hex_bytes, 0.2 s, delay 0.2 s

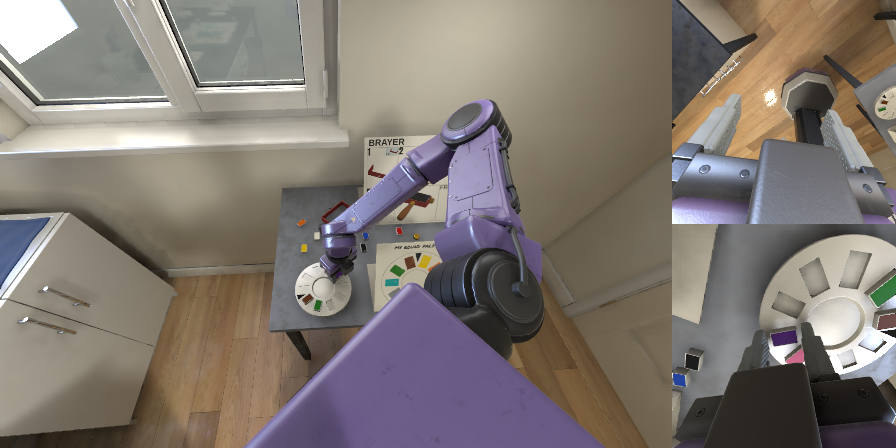R 7 700 323, 0 100 0, -76 0 -65, 39. L -510 298 31, 0 100 0, 74 0 67, 94. Base. Head -42 54. Camera 735, 0 81 59, 100 0 0

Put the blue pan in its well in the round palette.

76569D7797FF7FD95894F800800800800800800000800800800800800
